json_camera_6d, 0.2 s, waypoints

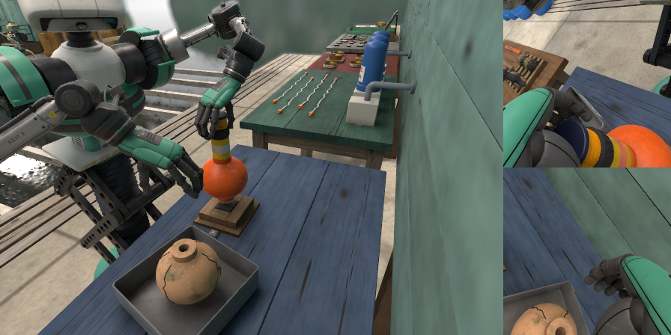R -159 40 562, 4 85 53, 100 -7 4, 80, tips 15 -1 124, 21 95 126, 3 94 126, -12 95 121, -27 94 107. L -93 -105 763, 4 84 55, 80 -35 48, 66, tips 15 -6 124, 21 -87 126, 4 -87 125, -13 -88 121, -27 -88 109. Base. Camera 1335, -3 -85 -53
{"right": {"position": [-0.159, 0.040, 0.562], "rotation": [-0.070, -0.527, 0.847, 0.997, -0.069, 0.040], "gripper": 0.080, "thumb": [0.015, -0.001, 0.124], "index": [0.021, 0.095, 0.126], "middle": [0.003, 0.094, 0.126], "ring": [-0.012, 0.095, 0.121], "little": [-0.027, 0.094, 0.107]}, "left": {"position": [-0.093, -0.105, 0.763], "rotation": [-0.597, -0.420, 0.684, 0.802, -0.351, 0.484], "gripper": 0.066, "thumb": [0.015, -0.006, 0.124], "index": [0.021, -0.087, 0.126], "middle": [0.004, -0.087, 0.125], "ring": [-0.013, -0.088, 0.121], "little": [-0.027, -0.088, 0.109]}, "base": [0.000, 0.000, 0.000]}

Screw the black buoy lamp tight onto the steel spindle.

{"right": {"position": [-0.159, 0.040, 0.561], "rotation": [-0.070, -0.527, 0.847, 0.997, -0.070, 0.039], "gripper": 0.080, "thumb": [0.015, -0.001, 0.124], "index": [0.021, 0.094, 0.126], "middle": [0.004, 0.094, 0.126], "ring": [-0.012, 0.094, 0.122], "little": [-0.028, 0.096, 0.107]}, "left": {"position": [-0.094, -0.105, 0.761], "rotation": [-0.910, -0.199, 0.363, 0.412, -0.506, 0.758], "gripper": 0.066, "thumb": [0.015, -0.006, 0.124], "index": [0.021, -0.087, 0.126], "middle": [0.004, -0.087, 0.125], "ring": [-0.013, -0.088, 0.121], "little": [-0.028, -0.090, 0.109]}, "base": [0.000, 0.000, 0.000]}
